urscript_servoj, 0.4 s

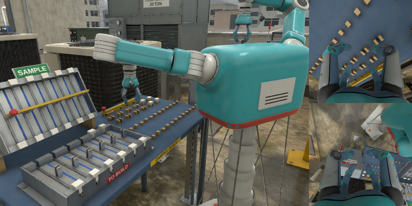R joints 134 74 -81 120 -40 97 166, 270 -197 397, 1 0 -100, 0 100 0, 40, tips 0 -27 123, 26 0 123, 0 26 123, -26 0 123. L joints 80 93 -86 118 -82 74 161, 382 405 114, 0 0 -100, -50 87 0, 60, tips 0 37 123, 36 0 123, 0 -36 123, -36 0 123. Torso joints 441. Base. Camera -651 765 488, 85 -40 -34, -43 -90 -1
servoj([2.3384, 1.2988, -1.4183, 2.0860, -0.7045, 1.6942, 2.8980]) # right
rq_move(175) # right
set_thumb([0.000, -0.027, 0.123]) # right
set_index([0.026, 0.000, 0.123]) # right
set_middle([0.000, 0.026, 0.123]) # right
set_ring([-0.026, 0.000, 0.123]) # right
servoj([1.3961, 1.6171, -1.4940, 2.0553, -1.4385, 1.2938, 2.8015]) # left
rq_move(135) # left
set_thumb([0.000, 0.037, 0.123]) # left
set_index([0.036, 0.000, 0.123]) # left
set_middle([0.000, -0.036, 0.123]) # left
set_ring([-0.036, 0.000, 0.123]) # left
set_torso([0.441])
set_base([0.000, 0.000, 0.0000])

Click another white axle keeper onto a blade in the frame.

rq_move(174) # right
set_index([0.027, 0.000, 0.123]) # right
set_middle([0.000, 0.027, 0.123]) # right
set_ring([-0.027, 0.000, 0.123]) # right
servoj([1.4501, 1.3073, -1.4566, 1.8686, -1.4466, 1.3575, 2.9393]) # left
set_index([0.037, 0.000, 0.123]) # left
set_base([0.000, 0.000, 0.0002])
